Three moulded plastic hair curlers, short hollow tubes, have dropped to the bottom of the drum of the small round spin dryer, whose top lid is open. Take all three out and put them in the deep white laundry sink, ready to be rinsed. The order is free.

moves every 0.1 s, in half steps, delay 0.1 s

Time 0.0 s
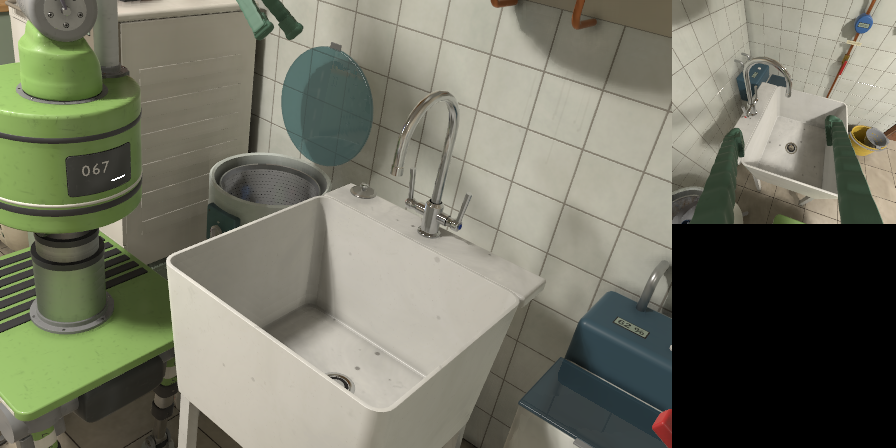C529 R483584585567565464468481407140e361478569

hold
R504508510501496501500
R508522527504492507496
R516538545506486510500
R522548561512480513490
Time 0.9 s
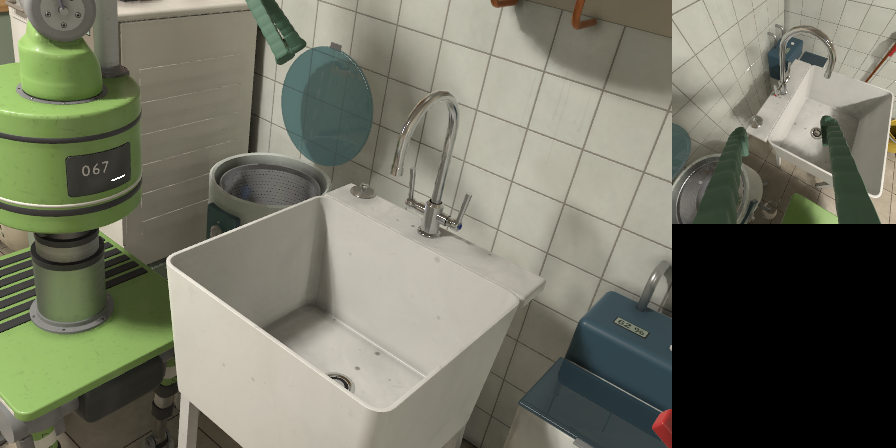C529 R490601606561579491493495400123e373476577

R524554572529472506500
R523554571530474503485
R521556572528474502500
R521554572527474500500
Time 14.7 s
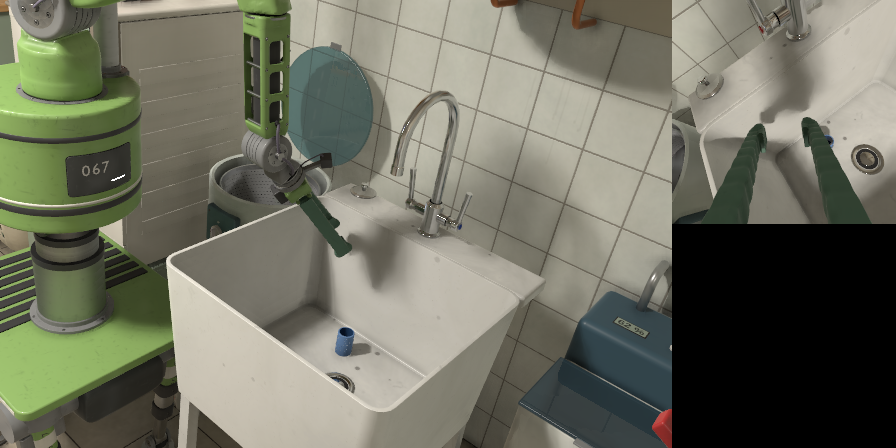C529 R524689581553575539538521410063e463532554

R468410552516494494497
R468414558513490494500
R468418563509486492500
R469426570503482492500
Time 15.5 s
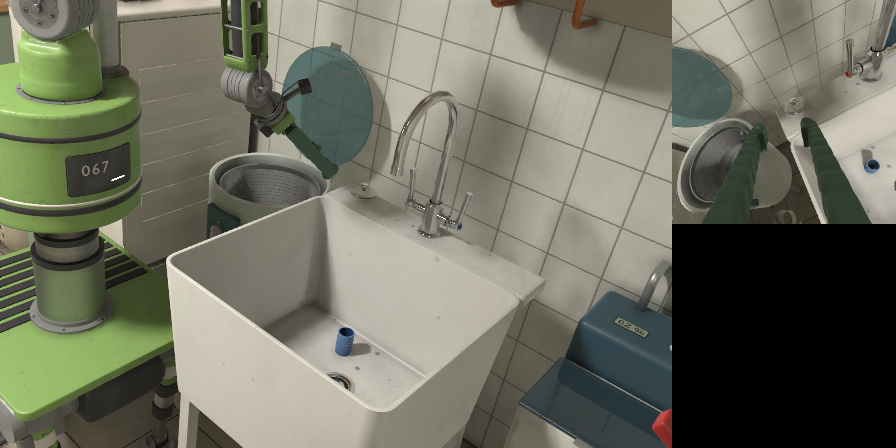C529 R511659613549567556560520423060e450509569

R479512604498472494500
R478532599499472496500
R480544595499472499500
R480554589499474499500
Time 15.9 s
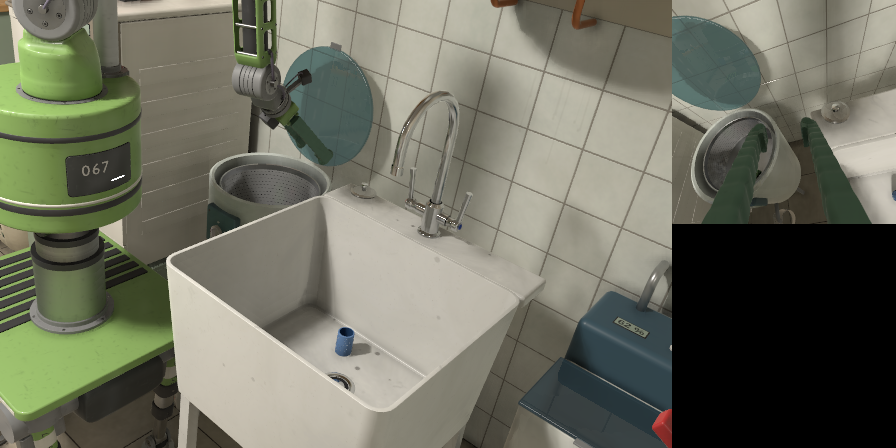C529 R506665635539567563575516436060e455514582

R479562585499474499500
R482570580496474498500
R484574576494474500500
R479576572492474499500
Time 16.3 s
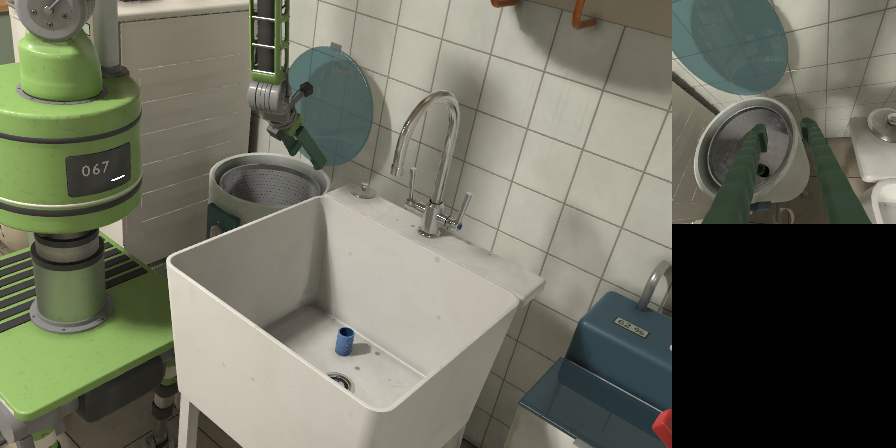C529 R502680653526569567587514452060e463528594

R473578566490472501500
R468578563487470501500
R464580559484468500500
R460578554483468499500
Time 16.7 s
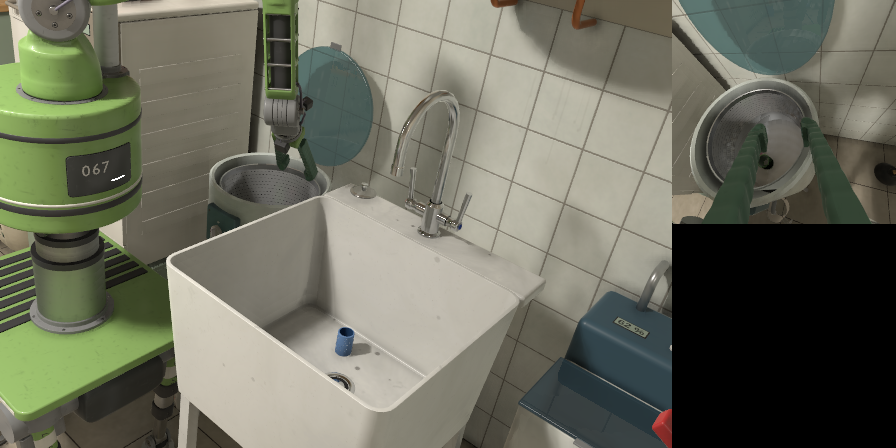C529 R495697667510576565595511472060e466541607

R459576550482470497500
R456576547482470497500
R452574545480470496500
R451574541482470495500
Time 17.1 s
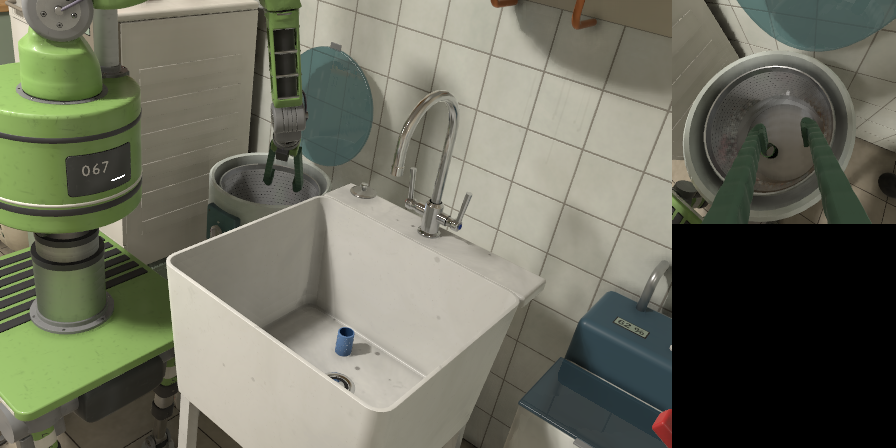C529 R486714678497584554600507494060e465552622

R448576541482470495500
R447578539482472492500
R445576541484472490500
R447570536488474492500
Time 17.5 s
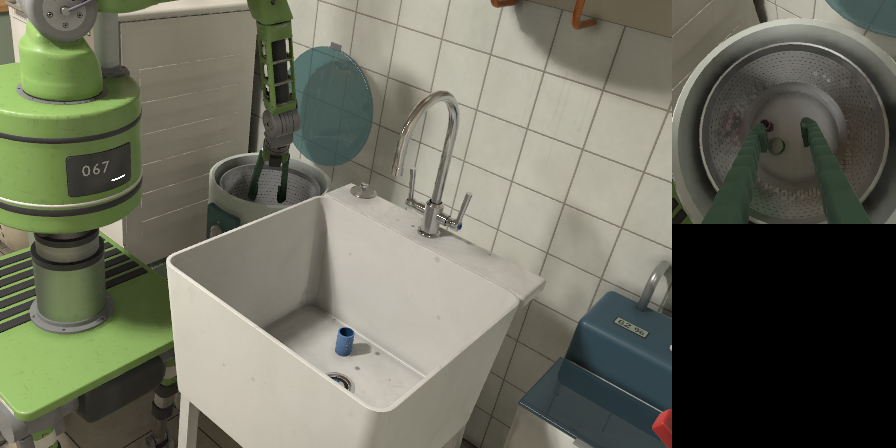C529 R474731687490591541599503517060e459564637

R456562531489480494500
R464552526493484495500
R473538521496488496500
R485520510
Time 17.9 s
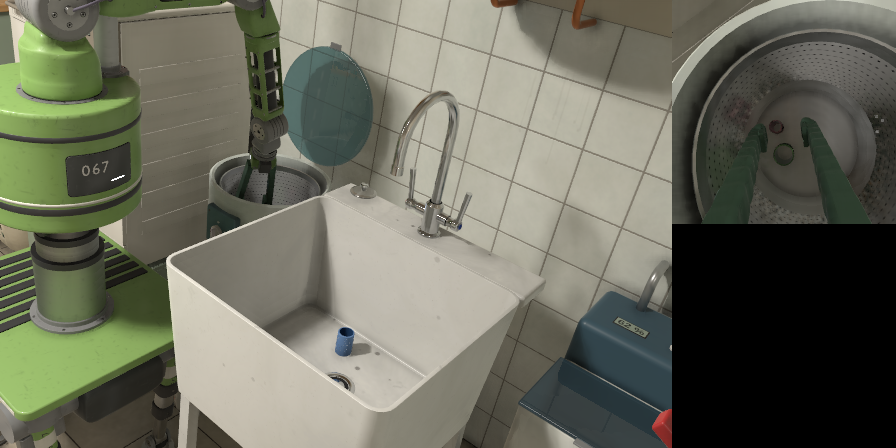C529 R465743693489593534596501530060e453574646

hold
hold
hold
R496518501500498500492
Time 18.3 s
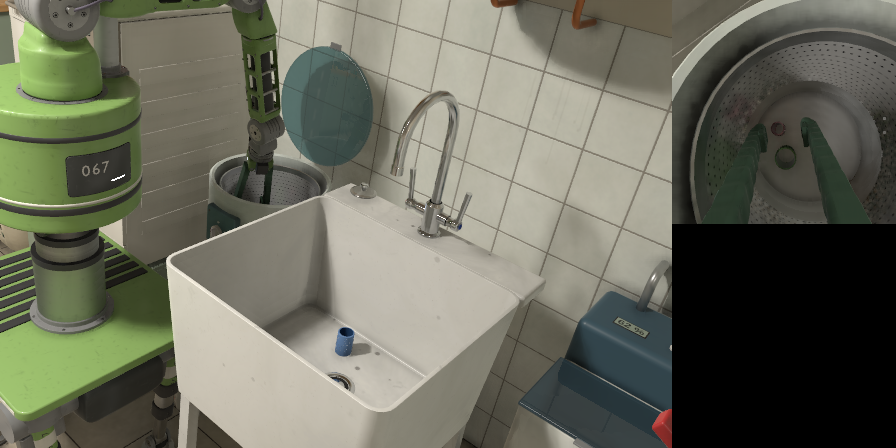C529 R465744693489593534595500530060e453574647

R489536502
R484550503499498501500
R484554503
R486558505500498500500
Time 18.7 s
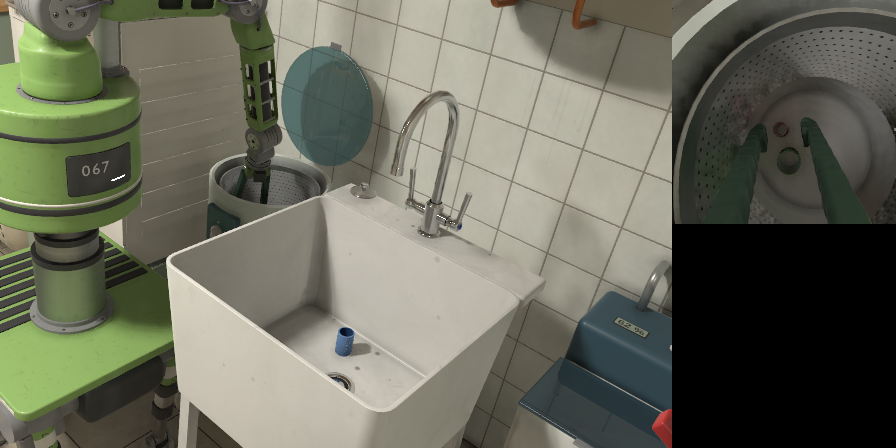C529 R461754694487594533595502532058e452584648

R490560506501498499500
R494554508501498499500
R497544508503498497460
R499534508503500497460
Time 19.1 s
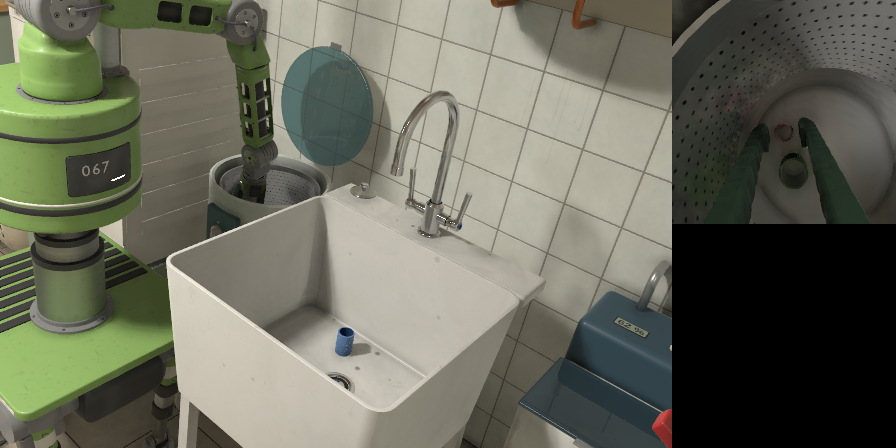C529 R459765695487593533594501534048e450596649

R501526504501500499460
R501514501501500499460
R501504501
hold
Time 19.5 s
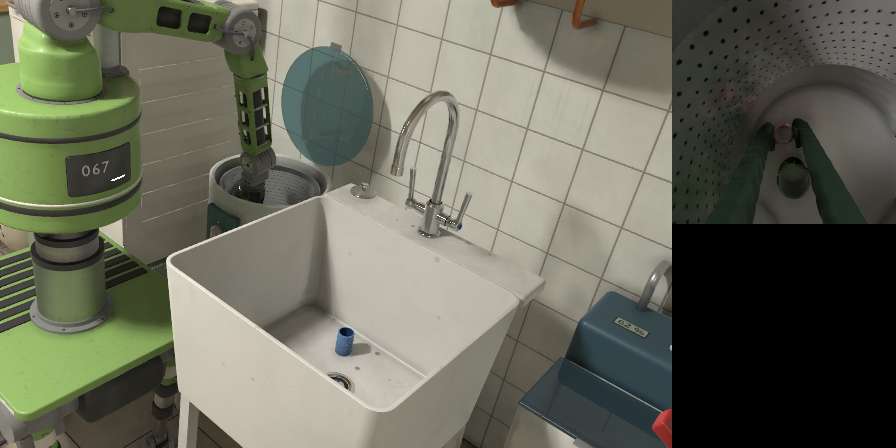C529 R459769696488593534594500534030e449599649

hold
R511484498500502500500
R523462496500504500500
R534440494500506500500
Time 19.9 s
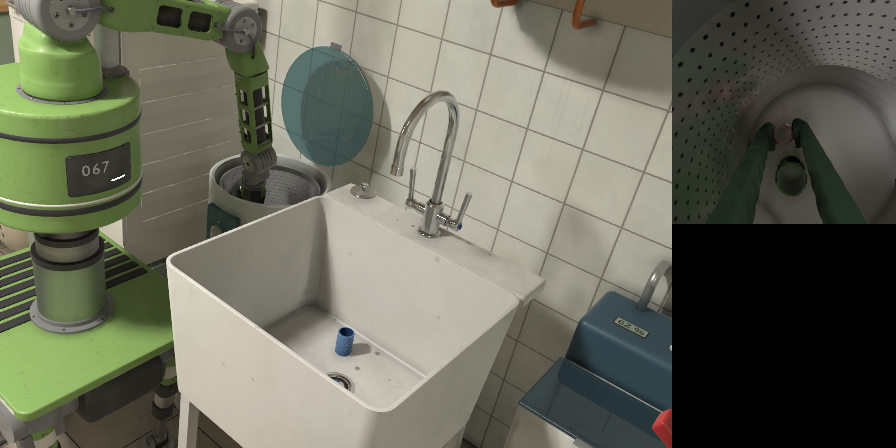C529 R462765695489593535595500532030e451595648

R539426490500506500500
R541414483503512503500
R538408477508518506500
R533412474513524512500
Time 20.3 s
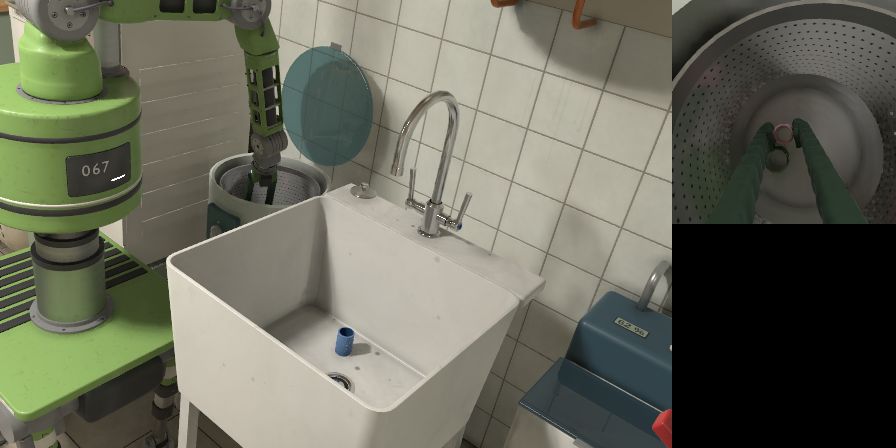C529 R471746692491592539597500522031e456578643

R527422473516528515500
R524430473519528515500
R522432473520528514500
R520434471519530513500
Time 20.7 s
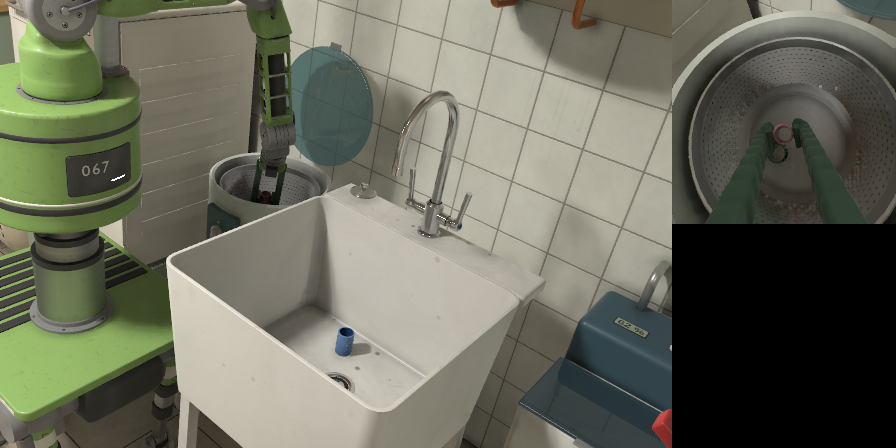C529 R477730686492585553600508501031e463566631

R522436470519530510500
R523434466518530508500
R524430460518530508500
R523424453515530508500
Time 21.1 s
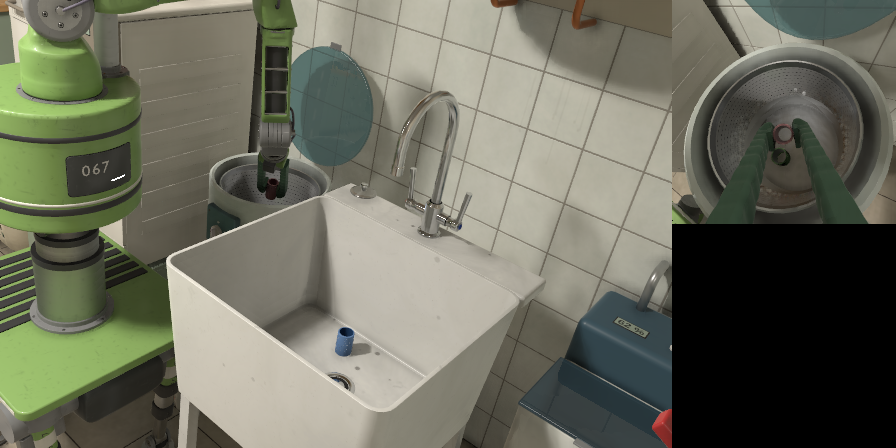C529 R482715678501577564597516479030e467556619

R526420448512530505500
R528416441507526505500
R525416435504522504500
R524420431502522506500
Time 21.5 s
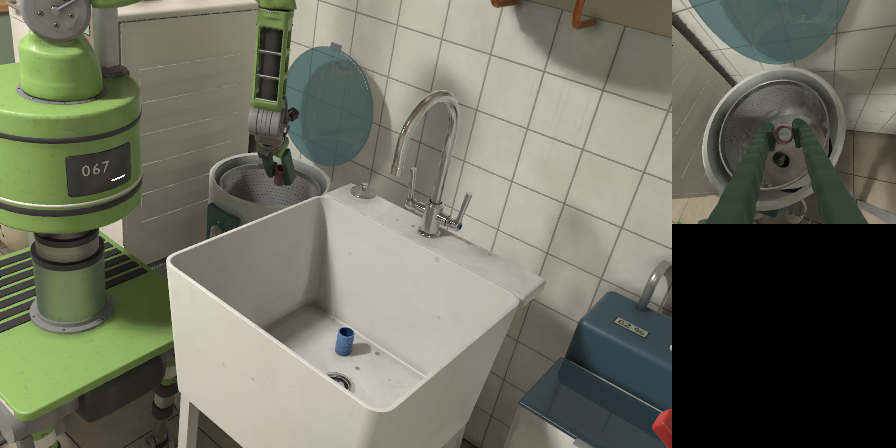C529 R488696665513572568590520461030e467541606

R524422428502522506500
R523426424501524504500
R523428421501526504500
R525432419501526504500
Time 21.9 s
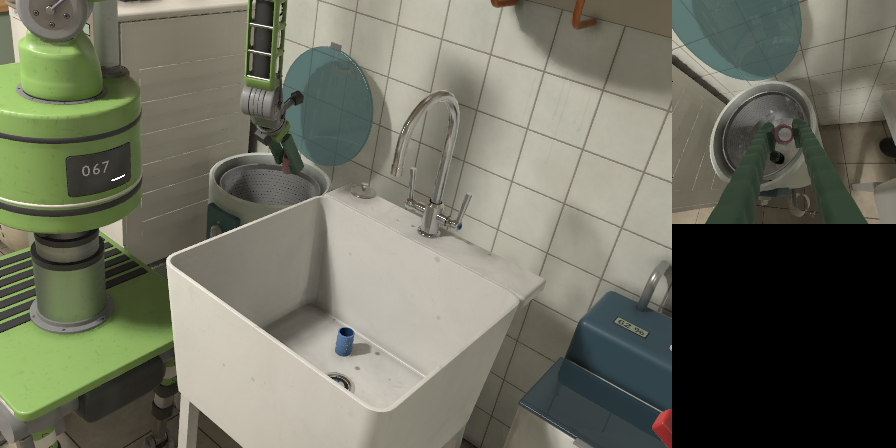C529 R493680648524572565580524445030e461524592

R527438415503526503500
R528446408504528504500
R530454404504530504500
R533464401503530503500
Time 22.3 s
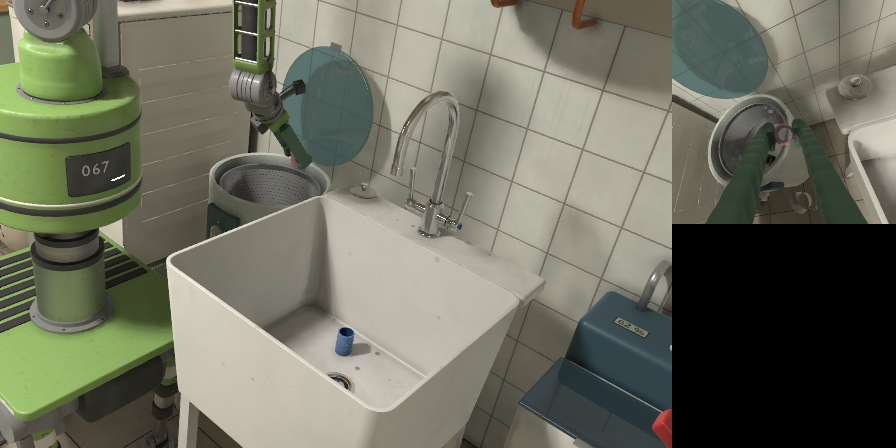C529 R499667628535571561566528430030e454513578

R532474400503530503500
R533488396504532504500
R532502394504532504500
R529518394502530506500
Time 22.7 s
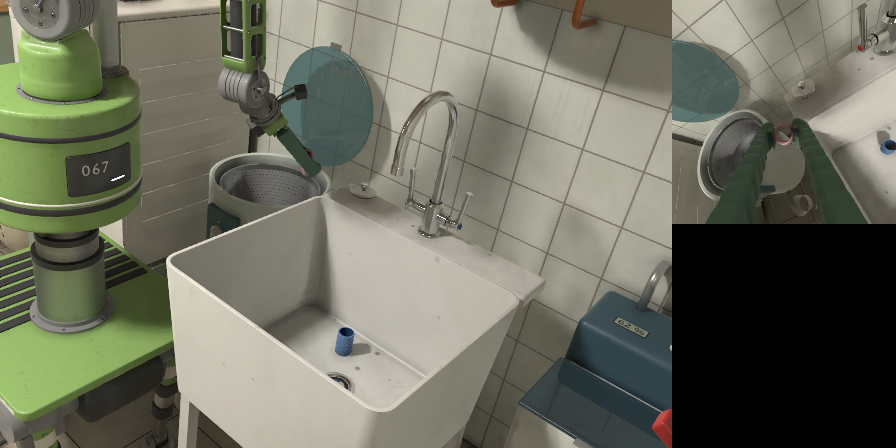C529 R506664605547570554547533418030e451511564

R526530397504530507500
R526542400505530509500
R522550404505528509500
R519558406505526509500
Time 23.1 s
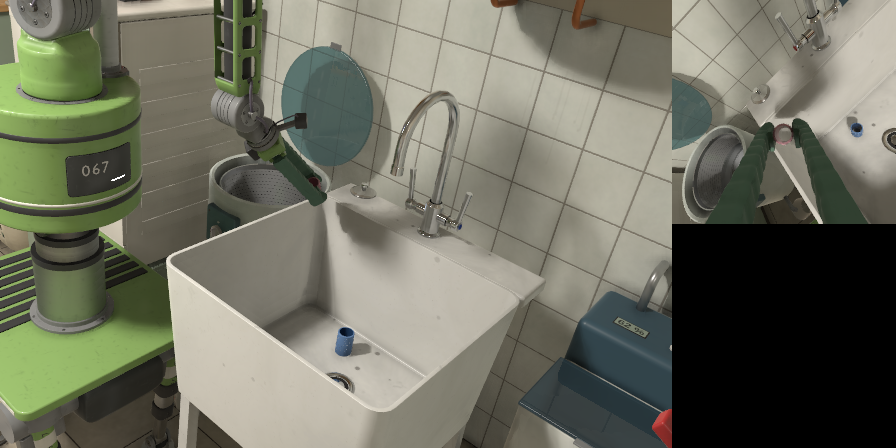C529 R511673583553571547526539412030e453519549

R516562409502526509500
R514568413499524508500
R511570416497522508500
R509574417490518509500
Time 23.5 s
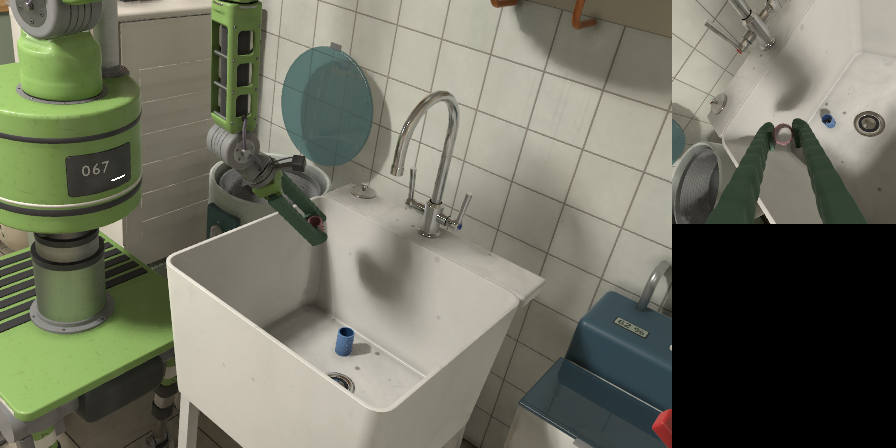C529 R514687564556573540508542410030e456531537

R508576418481512509500
R508578421475508511500
R506580422472506514500
R505582424472504514500
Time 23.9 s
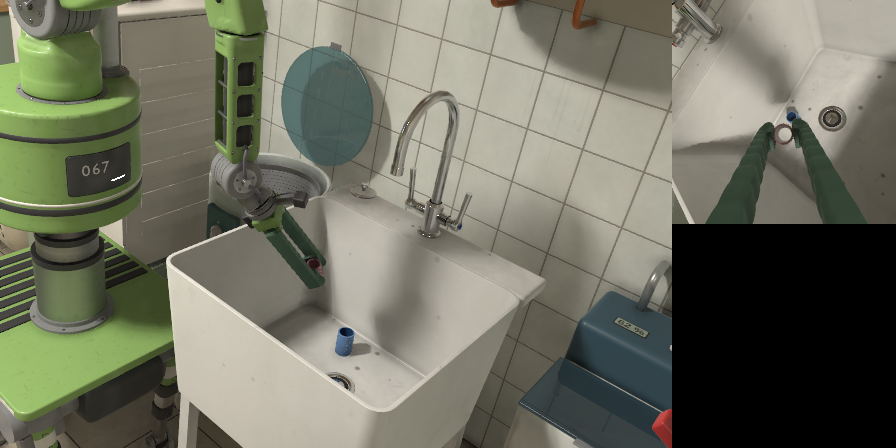C529 R516705546551582525500529404030e460542532

R506582425472502514500
R505582424472502514500
R506582425474502515500
R506582425477502513500
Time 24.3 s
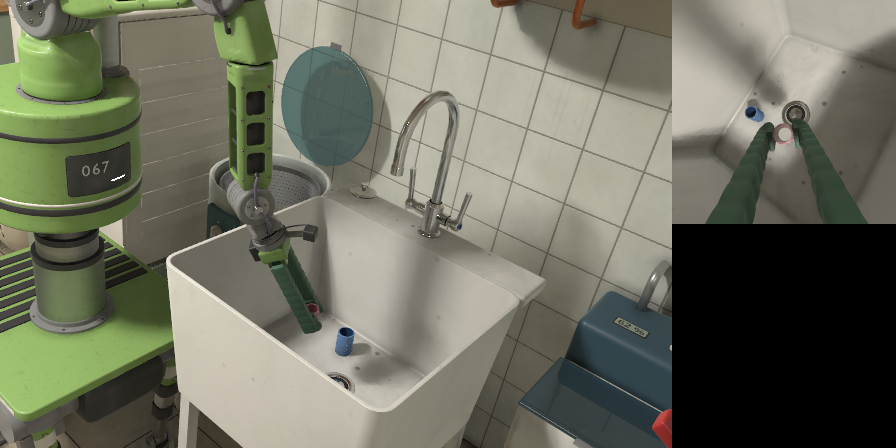C529 R516723529542590509497511401030e464554531

R506582428481502512500
R505586442485504508500
R505590458490504506500
R506582476
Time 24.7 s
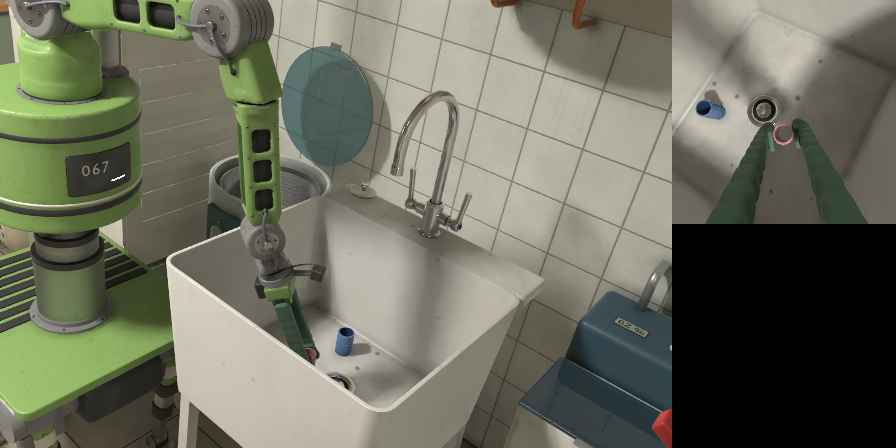C529 R517743516536593500494502400030e466572528

R505570490
R503552497
R503536500499500499532
R503518500
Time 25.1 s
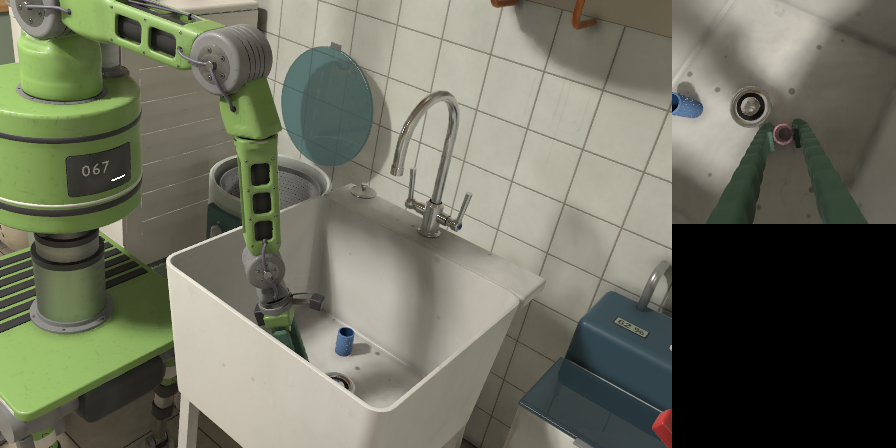C529 R517755515535593499494501400030e466584528

hold
hold
hold
R500500500
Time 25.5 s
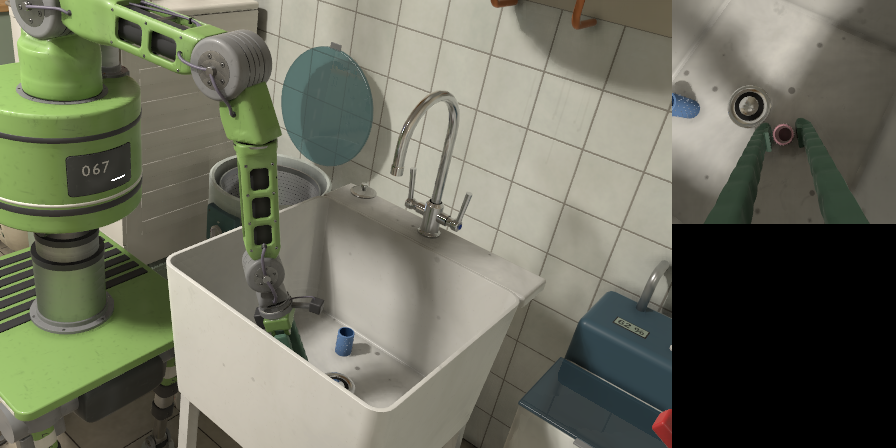C529 R517756515536593498494500400051e466585528

hold
hold
hold
hold
R500478500
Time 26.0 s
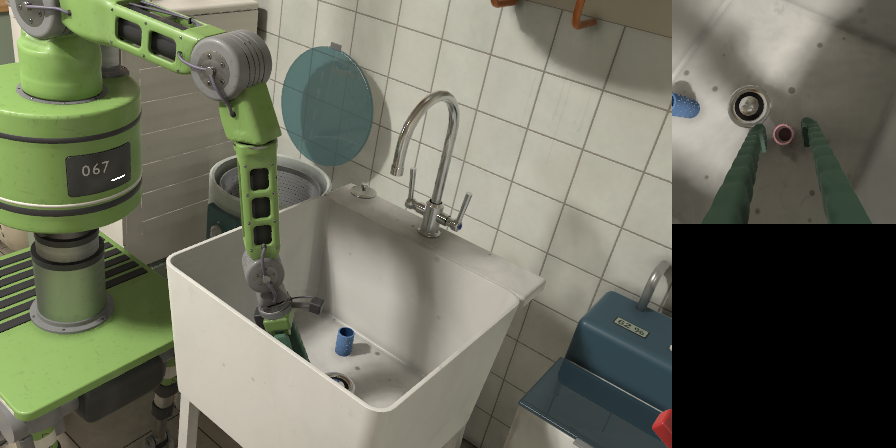C529 R517756515536593498494500400062e466585528

R500454500
R500432503
R499422508500500500500
R497412524503498495500
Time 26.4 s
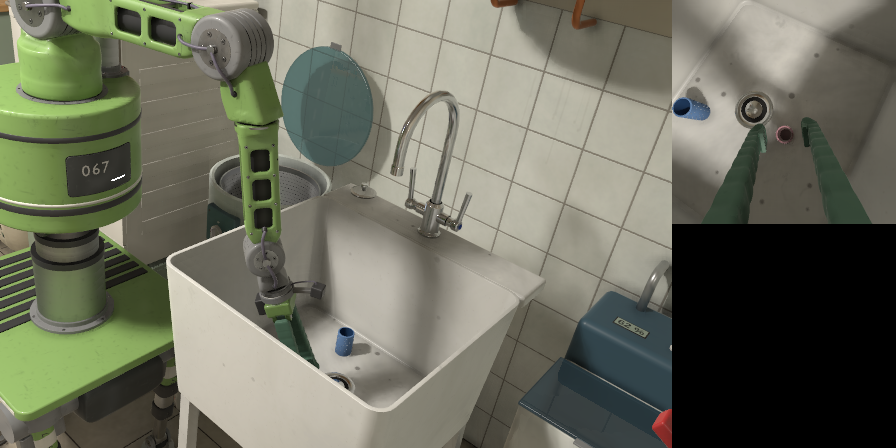C529 R518742516536593498494500400062e466572529

R495406542508498491503
R494408556512496487500
R496414568514496482506
R494416572517496480500
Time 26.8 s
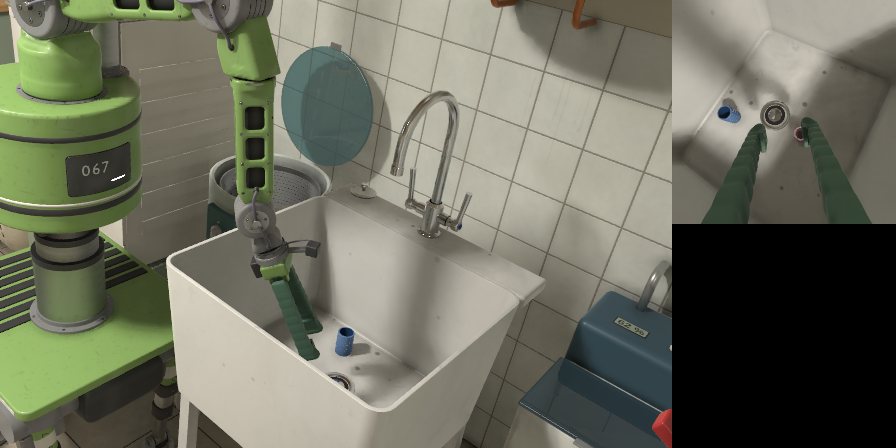C529 R516722527546589504496507400064e463553531

R494414572518498478509
R496414571518498478500
R496416571518496478506
R494416572517496480500
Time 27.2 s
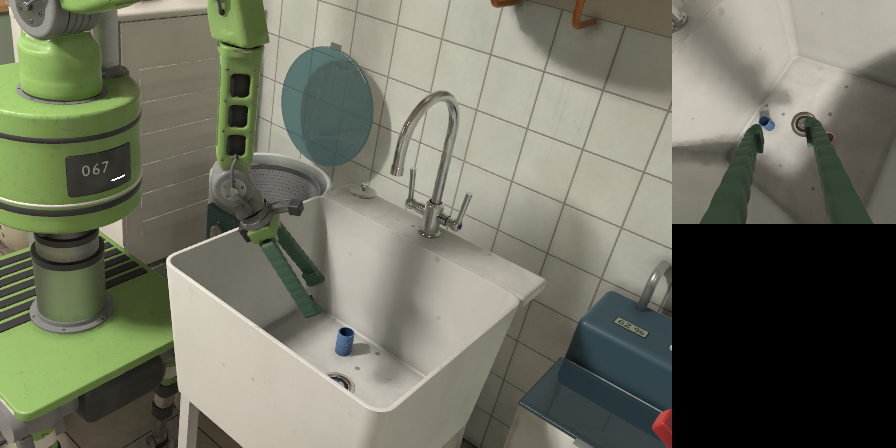C529 R515703542559579514499518402078e460541534

R493416573515494481504
R494418578512492484500
R494422578509488489500
R494424580505486493500
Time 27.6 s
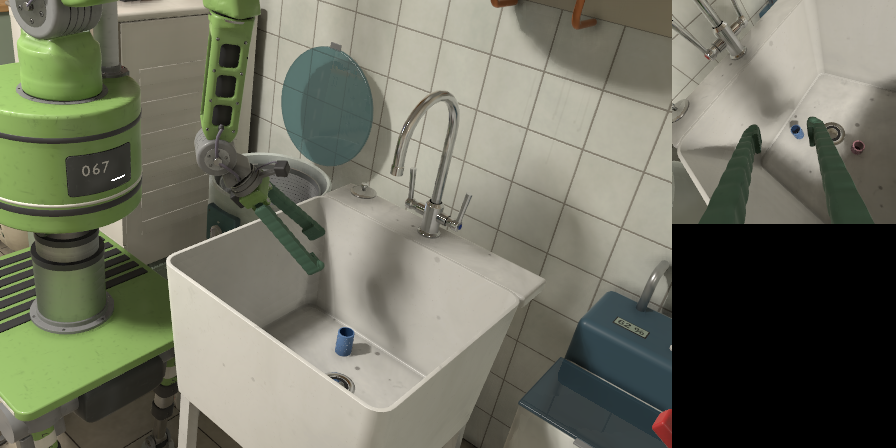C529 R514685558566571523506525403082e457529540

R491426583503484495500
R490432586500482494500
R489436587500480494500
R489442593500480494500
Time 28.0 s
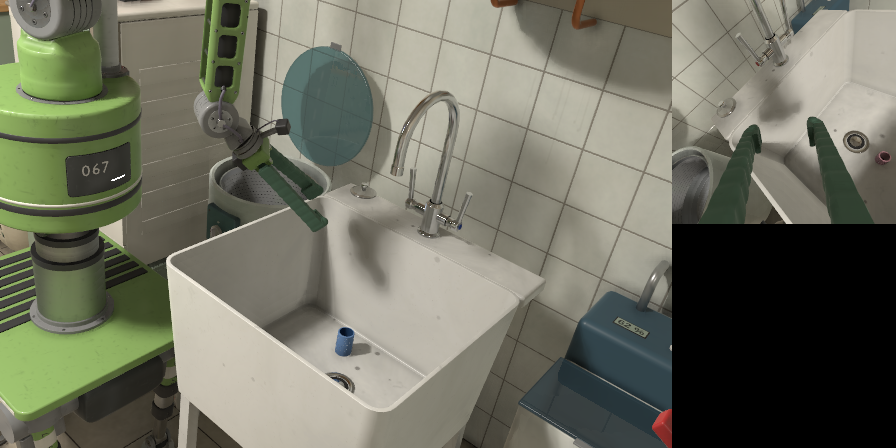C529 R511669577566569531519524405082e452516553

R488448596502480496500
R487458600502478496500
R485470604502476496500
R485482607502476496500
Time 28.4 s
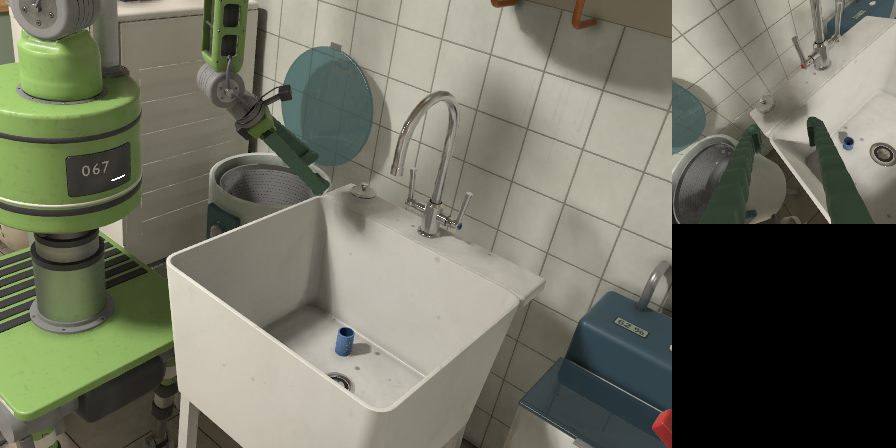C529 R509660599562567540534523409082e448508567

R483494608501476499500
R482506607503474500500
R482516607503474500500
R484528605503476500500
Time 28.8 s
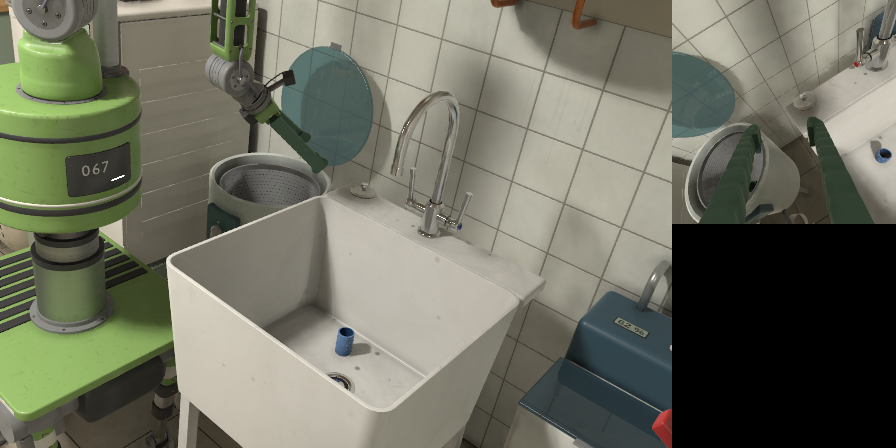C529 R505661622554567551550523417082e450509580

R484536602501478501500
R484544597501478501500
R484550594503478503500
R484556591504478510500
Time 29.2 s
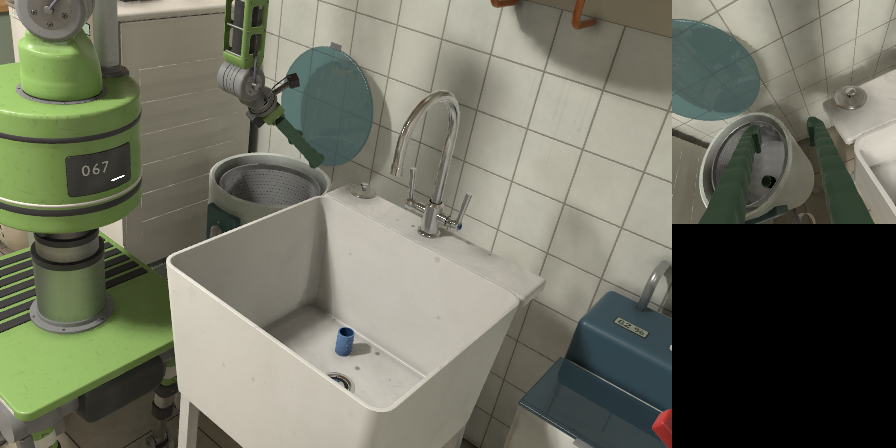C529 R501670645544567559563524426082e457518594

R483560590503476516500
R478566581500474521500
R476572572496474525500
R474574561490476525500
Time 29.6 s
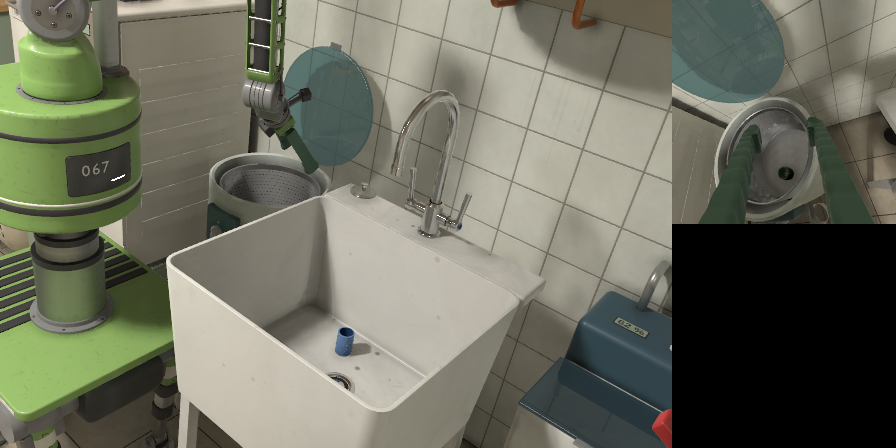C529 R497685663521572565571535439082e462530604

R470574551484476522500
R466574543481476517500
R467576535477478513500
R467576529473480508500
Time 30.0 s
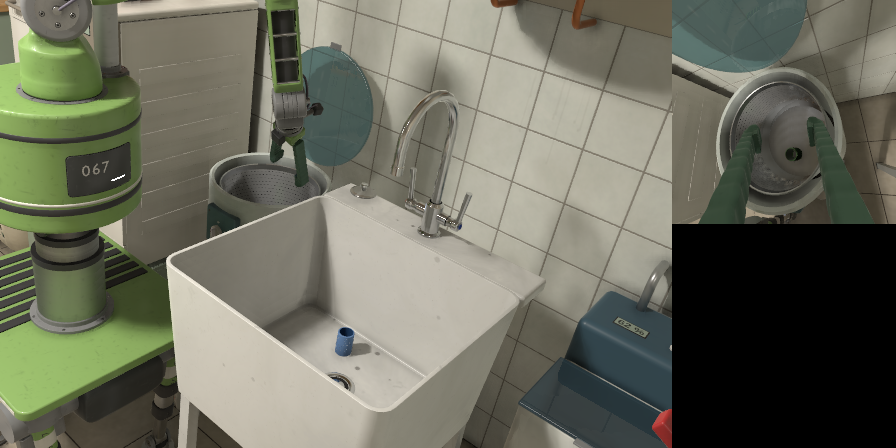C529 R490702673499583556576537447082e464541615

R467574526469480504500
R465576523467480499500
R461580519469482495500
R458586516471482491500
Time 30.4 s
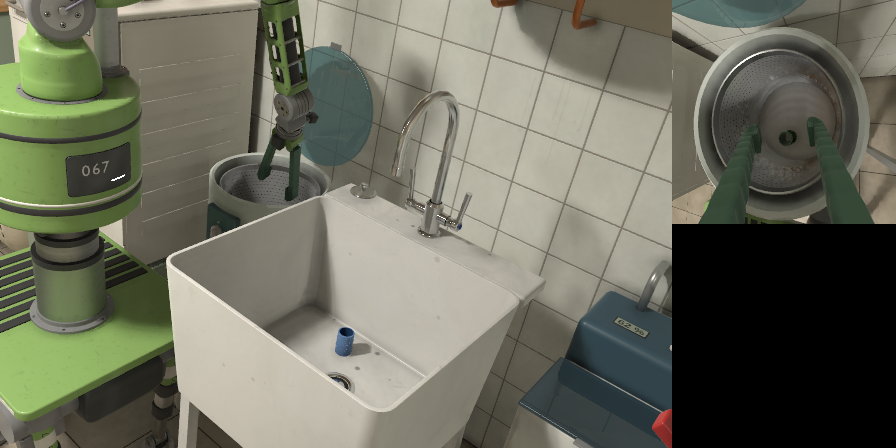C529 R482719678491593535584526452082e460552631

R457590514472482490500
R458586513477486489500
R462576512482488489500
R470562508489490491500
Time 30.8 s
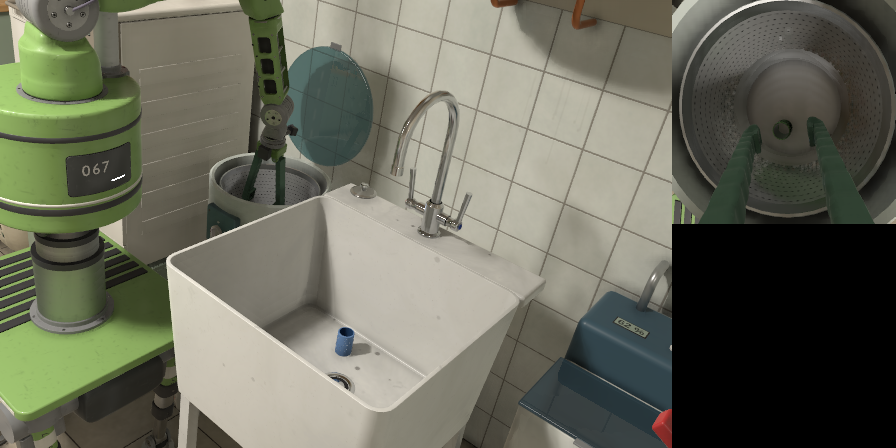C529 R473738681495598517590511459082e452565646

R477546507495494494500
R487526503497496497500
hold
hold
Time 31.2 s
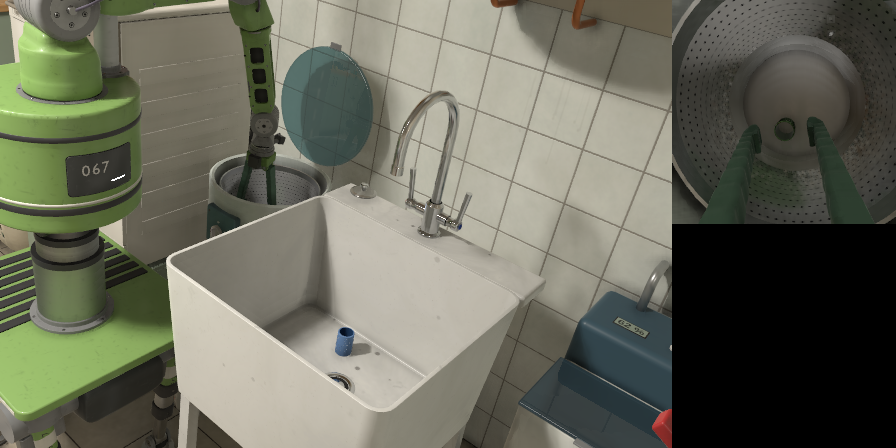C529 R470744682498599514592508462082e450571650

hold
R496522496499500501500
R492548491
R489566491500500503500
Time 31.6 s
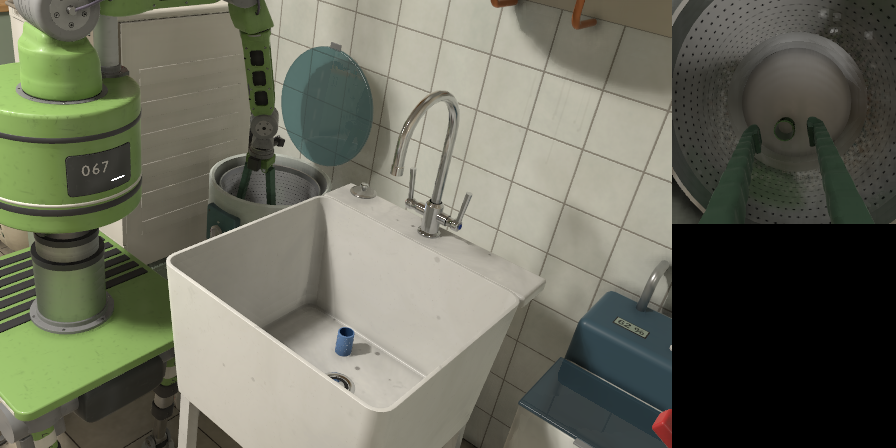C529 R469749681497599513592508462082e450575650

R491572492500502503500
R495570497
R499562501500500497460
R500548503500498497460
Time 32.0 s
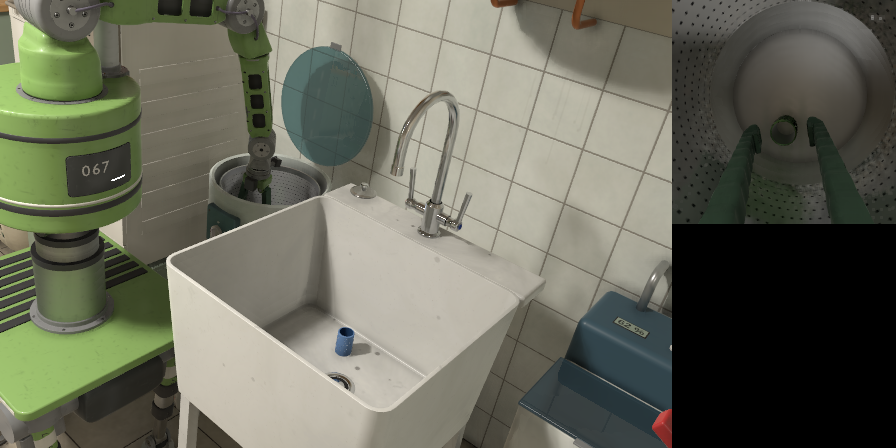C529 R467764680495599512592509461082e450590650

R501536504501498499460
R503518503
R501506501501500499460
R501500501501502499460
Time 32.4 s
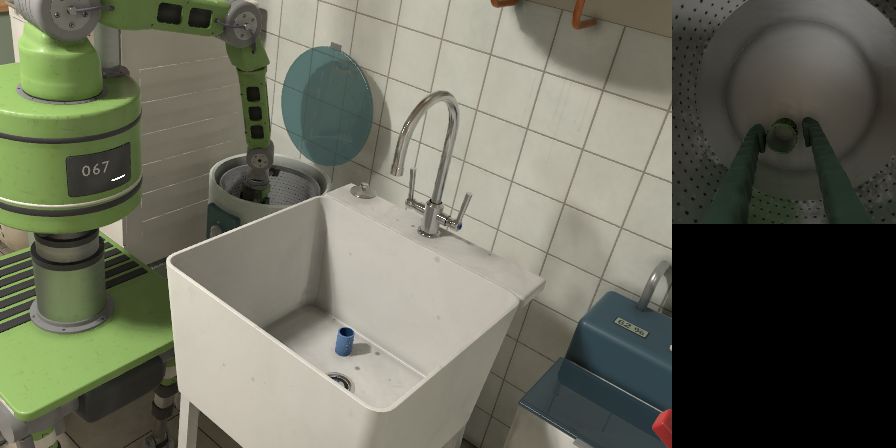C529 R467769680496599513592509462057e450595649

R500500500500500500460
R500500500500500500460
R500500500500500500490
R500502500500500500490
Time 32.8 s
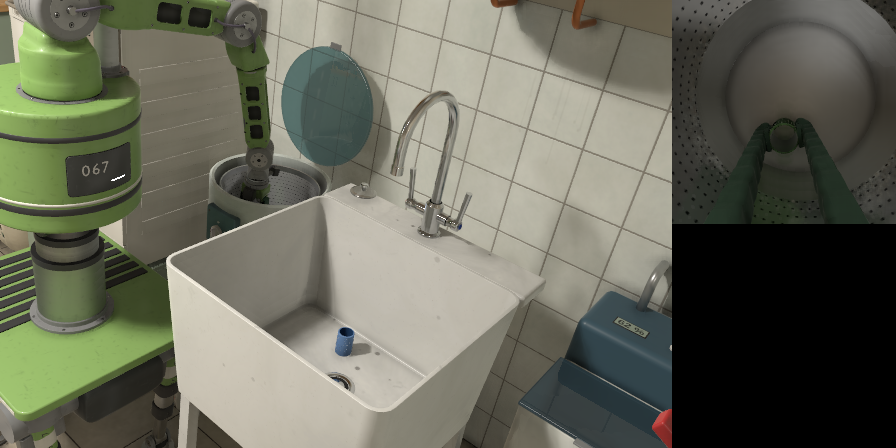C529 R467769680496599513592508462041e449595649

R500502500500500500490
R499502501500500500490
hold
hold
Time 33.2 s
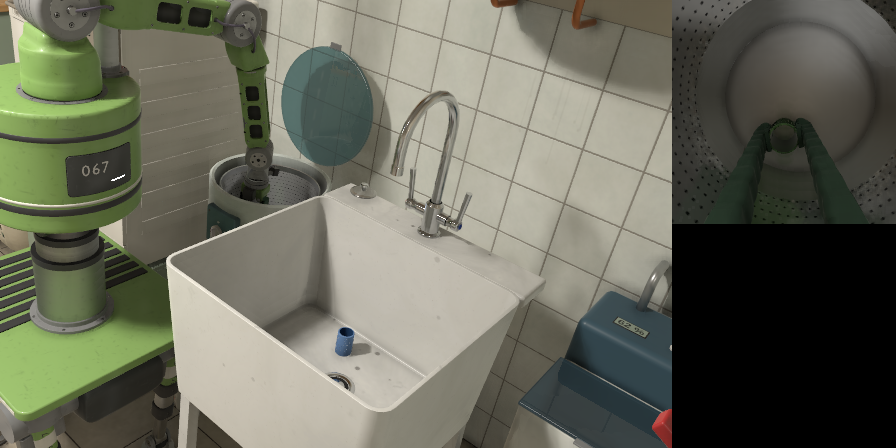C529 R467769680497599513592508462041e449595650

R499480501
R497454503
R499430501499500501500
R500418500500500503500
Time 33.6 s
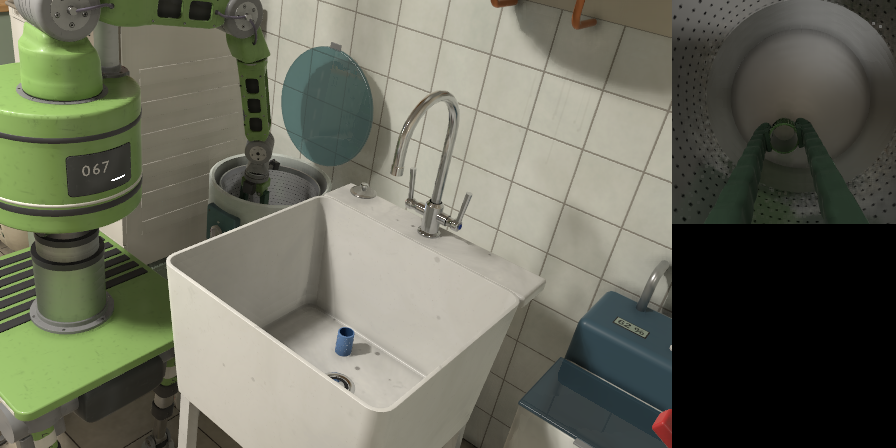C529 R467760681497599513592508462041e450586650

R510406499502504506500
R519398497507508507500
R527394495512512511500
R532398493518516514500
